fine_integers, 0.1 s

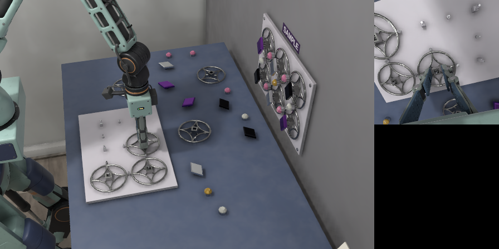R 419 -14 39, 0 0 -100, -1 100 0, 28. Base. Camera 339 -1037 1010, 15 73 -67, 98 -22 -1
41866,-1447,3869,-159,31395,37,2781,0,0,0

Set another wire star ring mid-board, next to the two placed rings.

41866,-1447,5669,-164,31391,39,2784,-18,-20,1
